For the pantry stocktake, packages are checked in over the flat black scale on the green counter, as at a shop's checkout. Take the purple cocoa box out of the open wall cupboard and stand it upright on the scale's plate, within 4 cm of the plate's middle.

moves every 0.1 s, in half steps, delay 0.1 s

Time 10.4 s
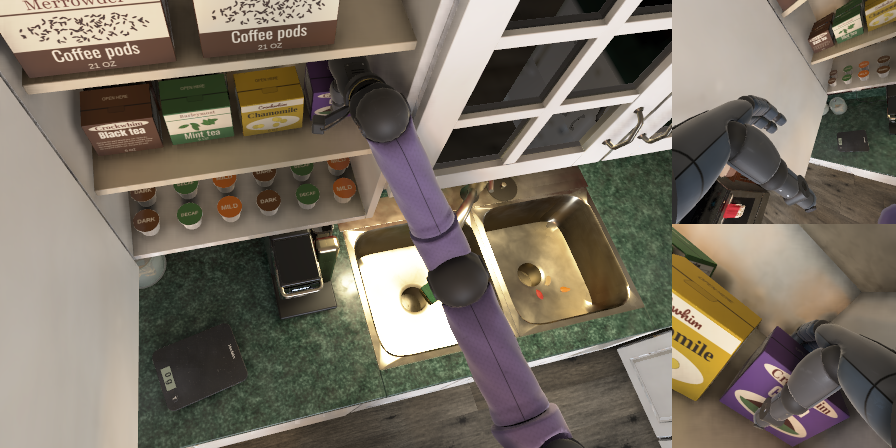C564 R513668392488592537481461590066t517495606i526577606m507577606e566685316 L500624241500600499585500448083t517511604i526408607m507408607e519636178

Rt501524501i500484498m500491500
Rt501523501
hold
hold
R501486494
R503474495
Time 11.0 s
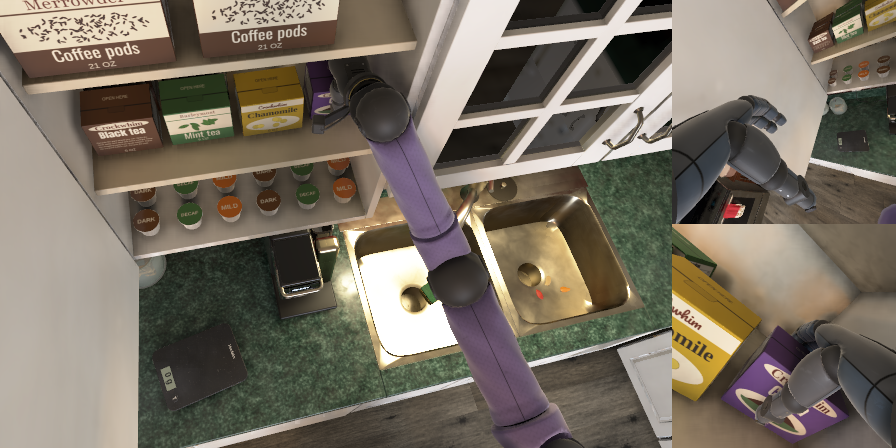C564 R513668392488592537480461590062t517497606i526575606m507575606e566685315 L500624241500600499585500448083t517511604i526408607m507408607e519636178

R504476493
R502486492
hold
hold
R505494473
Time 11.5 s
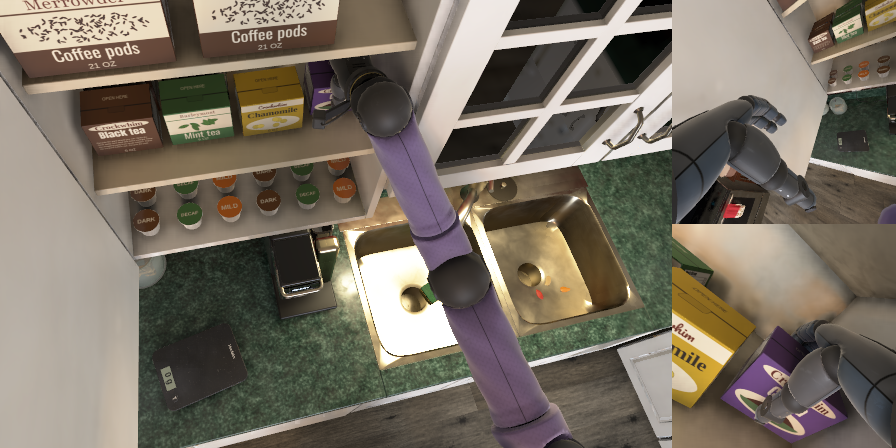C564 R513665392488592537480461590062t517497606i526575607m507575607e565681314 L500624241500600500585500448083t517511604i526408607m507408607e519636178

R506494451504500500500
R509494432508500502500
R510496422511500501500e525554520
R510496410514500503500
R511496399519500503500
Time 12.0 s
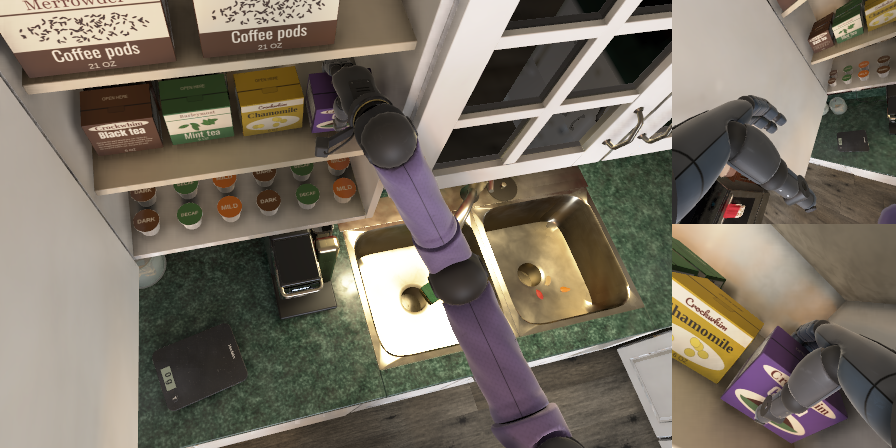C564 R515664381487590542481456588062t517497606i526575607m507575607e569692318 L500624241500600499585500448083t517511604i526408607m507408607e519636178

R511496390525500504500
R512496384529500504500
R512498388528500506500
R512496406527500505500
R508496434519500503500
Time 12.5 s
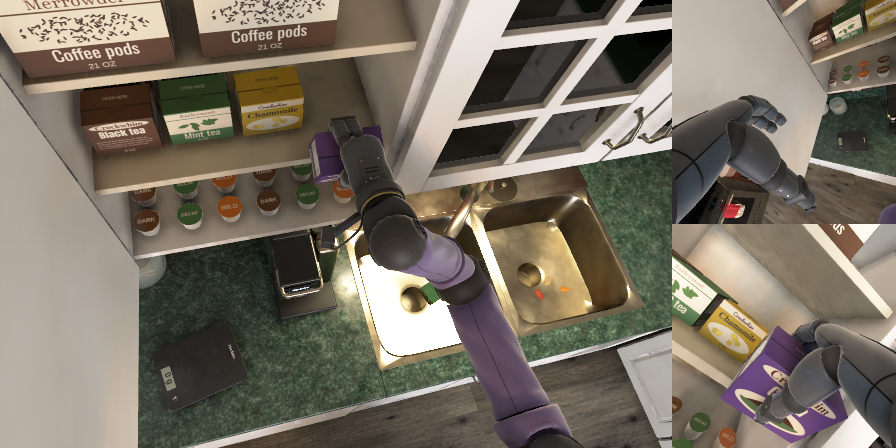C564 R517664354483577562484436575062t517497606i526575607m507575607e574704321 L500624241500600499585500448083t517511604i526408607m507408607e519636178

R504496468
R501496489502500501500
hold
hold
R503498495 L502500492e503504504
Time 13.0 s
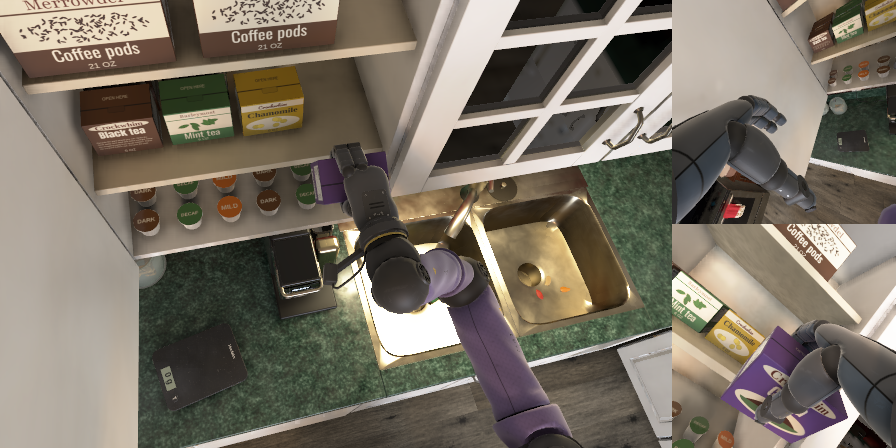C564 R518664346481571568485429569062t517497606i526575607m507575607e575706321 L500624241500600499585500448083t517511604i526408607m507408607e519636178

R501504494e490516497 L502508492e503512504
R501516494e483534493 L501522494e501524503
R500530496t500521501m500494500e478550490 L501534494e501538503
R500542496e478560490 L499544493e488542496
R500550496e481566490 L501554494e471542487
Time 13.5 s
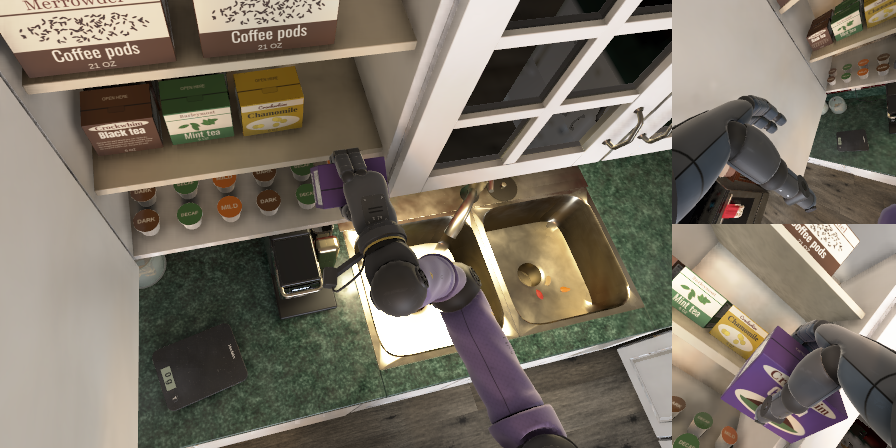C564 R518668346481571568485429569062t517497606i526574607m507575607e572713320 L500628241500600500585500448083t517511604i526408607m507408607e519640178

R501546494e484562492 L501552494e474542489
R501538494e486554492 L502544492e492544498
R503538495e488552493 L504542493e496544503
R503540495e488554493 L503542495e496544503
R503536495e486548492 L500538496e504542505
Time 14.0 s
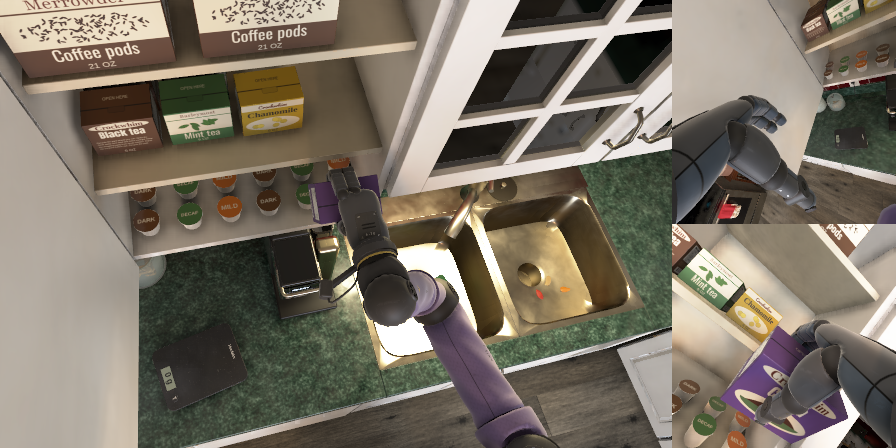C564 R518682346481571568485430570062t517497606i526574607m507574607e568729318 L500642241500600499585500448083t517511604i526408607m507408607e514652175

R500536496501500498500e485548494 L501536494e504542505
R498536495e488548493 L501538494e501542503
R500538496e488550493 L501542494e495542502
R501536494e486548492 L501540494e499542502
R501536494e486550492 L501540494e497542501
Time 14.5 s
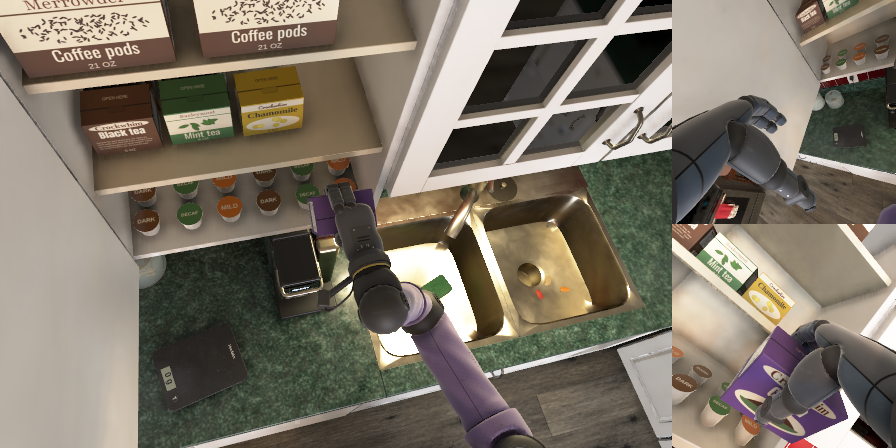C564 R518693346482571568485430569062t517497606i526574607m507574607e565742316 L500653241500600499585500448083t517511604i526408607m507408607e514663176

R503536495e484550492 L503540495e497542501
R502534496e482550491 L501538494e500542504
R500530496e478546490 L501532494e512542511
R501522494e476538489 L503524495e526542519
R503508495502500501500e479524489 L503512495e518524512
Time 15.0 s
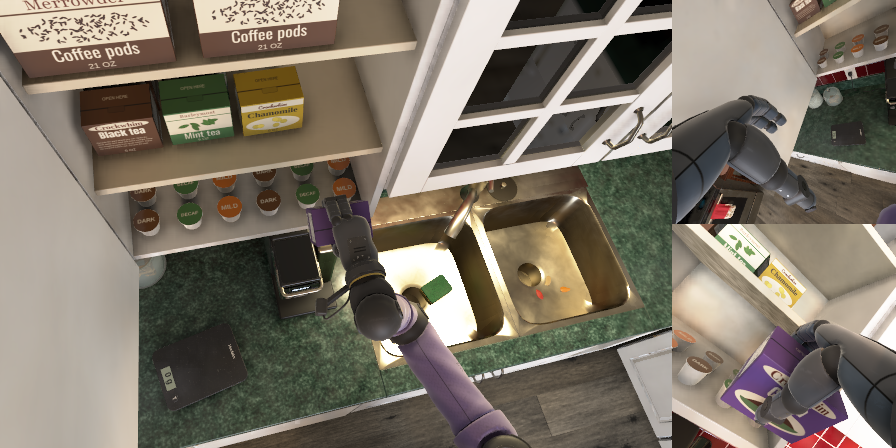C564 R518704346482571568485430569062t517497606i526574607m507574607e560755314 L499664241500600499585500448083t517511604i526408607m507408607e515674176

Re489510492 Le504508505
hold
hold
hold
R498500495 L502500496
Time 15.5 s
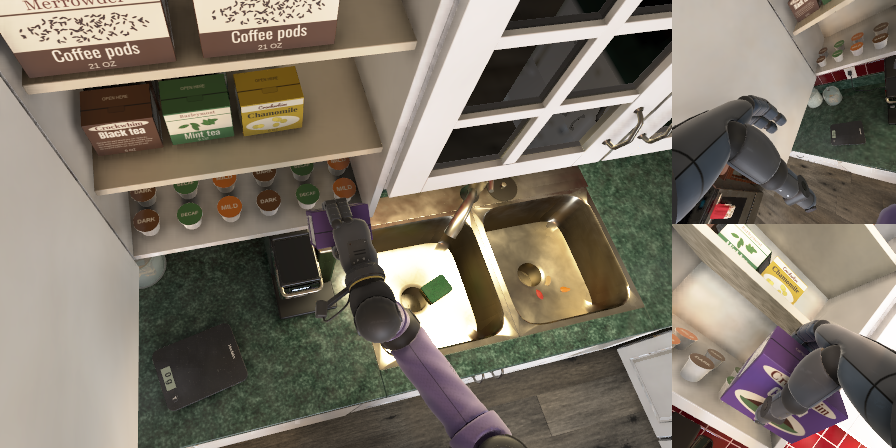C564 R518705346481571568485429569062t517497606i526574607m507574607e557758313 L500665240500600500585500448083t517511604i526408607m507408607e517677177

R489514487498498499500
R476530478
R460548469498496499500
R449560464496494500500
R444570461494492499500
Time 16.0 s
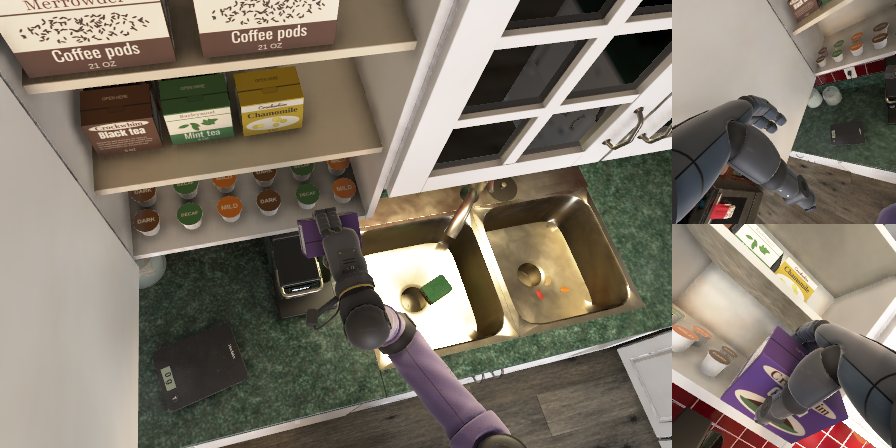C564 R513712343481572567484430570062t517497606i526574607m507574607e556763310 L500665241500600499585500448083t517511604i526408607m507408607e517677177

R442576460494490499500
R442580460493488496500
R444582461493488496500
R444582461492488498500e502548471
R443582463490486497500
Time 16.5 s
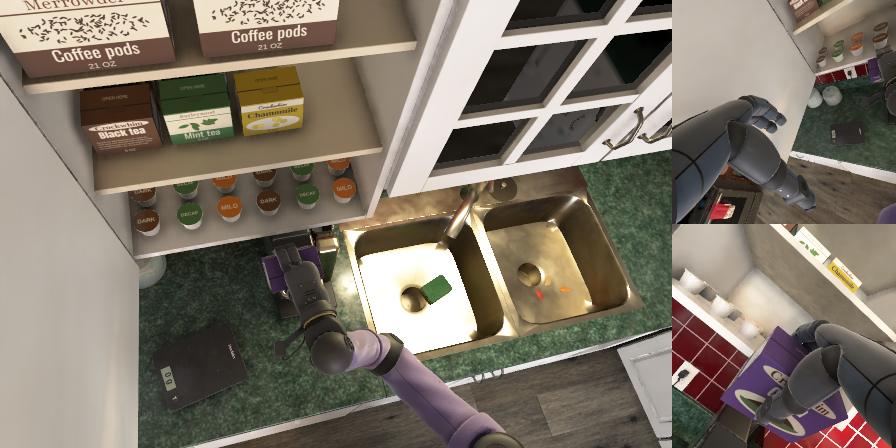C564 R497734333476576561476435572062t517497606i526574607m507574607e554778302 L500665241500600499585500448083t517511604i526408607m507408607e517677177

R444582465489484494500
R445584466489484494500
R447584467488484496500
R446586469489482494500t501520501
R448588470489480494500e511530479
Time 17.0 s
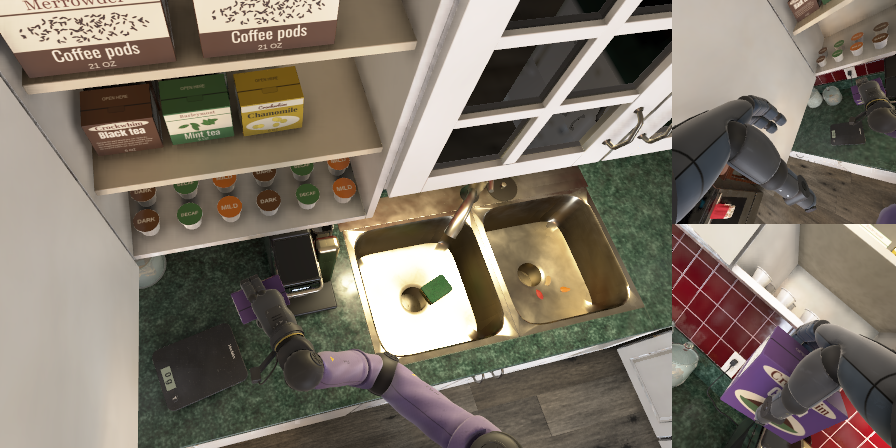C564 R482757325472582549463443574062t517497606i526574607m507574607e554789294 L500665241500600500585500448083t517511604i526408607m507408607e517677177

R452588472489480494500
R452588475489482494500
R451588476489482492500
R450588475489480492500e505506496
R451590476490480493500e505498507
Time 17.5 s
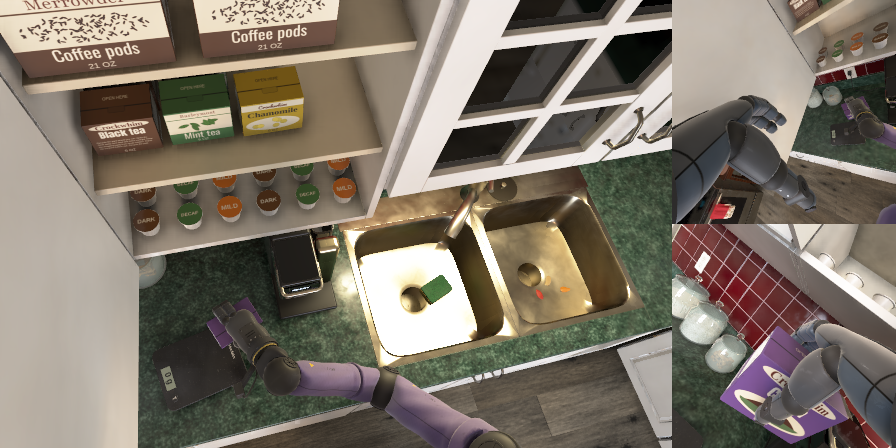C564 R467782318470589535447454571062t517497606i526574607m507574607e557796288 L500665241500600499585500448083t517511604i526408607m507408607e517677177

R457590479490482493500e499500502
R457590479491482491500e492500494
R457590479491482491500e488490501
R460592481493484492500e485488499
R466596484493486492500e482492488
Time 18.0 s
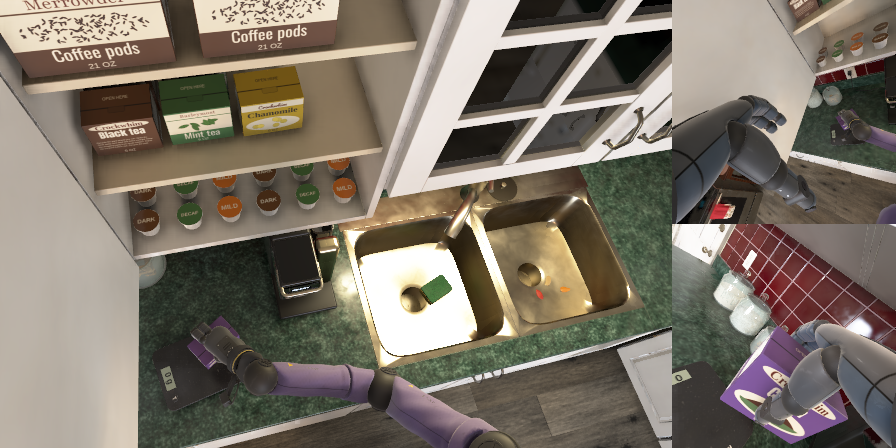C564 R454808312472594522432465564062t517497606i526574607m507574607e556796288 L500665241500600500585500448083t517511604i526408607m507408607e517677178

R468594483494486494500
R477588488496490495500
R484582492497494496500
R492568494
R497554496
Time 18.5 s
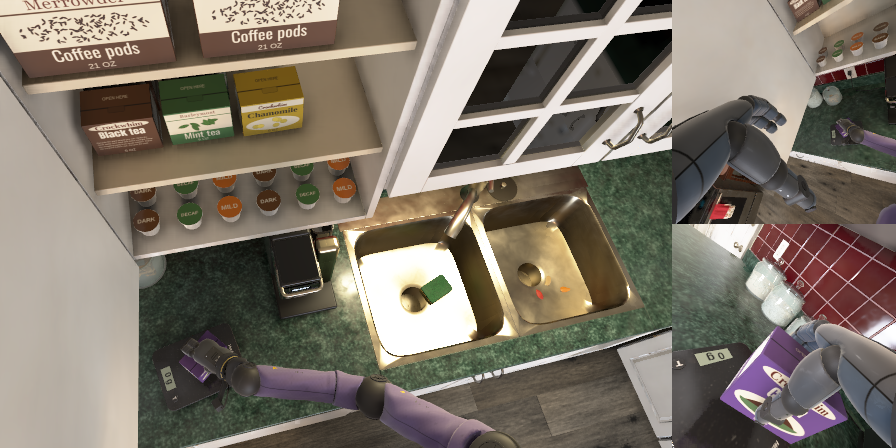C564 R446834308476596514423472558062t517497606i526574607m507574607e551795283 L500665241500600499585500448083t517511604i526408607m507408607e517677177

R502538496
R504524497
R504510497
R503502499
R501496498
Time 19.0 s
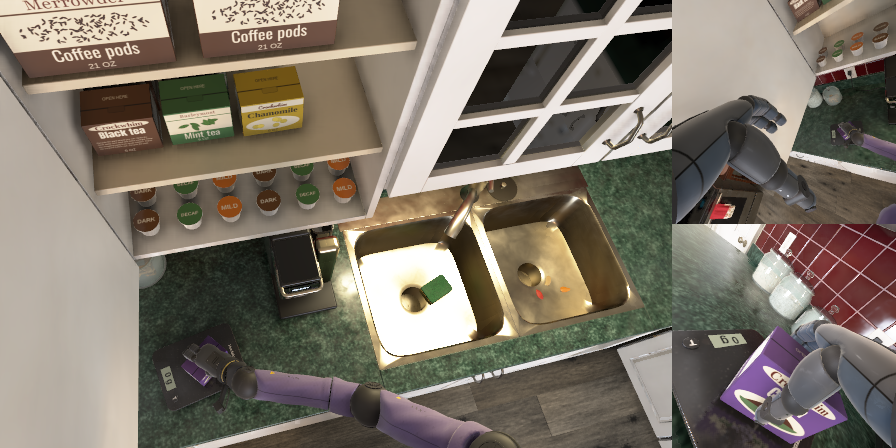C564 R446845308476596514423472557062t517497606i526574607m507574607e549795279 L500665241500600500585500448083t517511604i526408607m507408607e517677177

hold
hold
hold
R502494501
hold
R502494501
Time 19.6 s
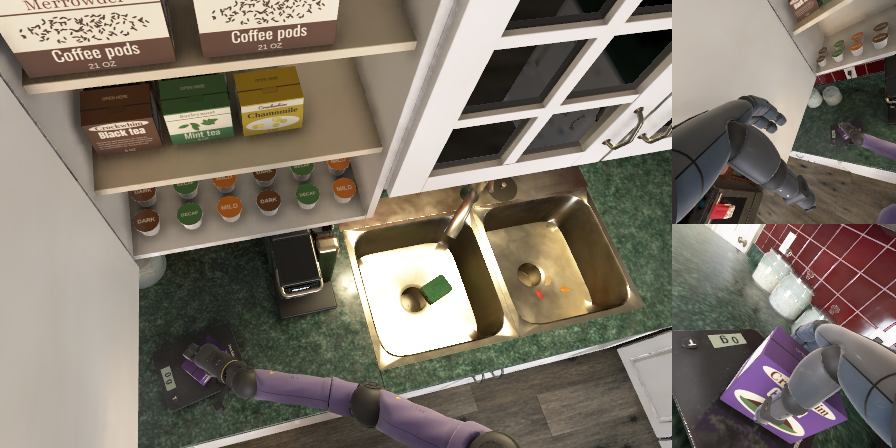C564 R446845308476596514423472557062t517497606i526574607m507574607e548795279 L500665241500600500585500448083t517511604i526408607m507408607e517677177

hold
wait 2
R503498499
R504504497
R502506496
R502506496
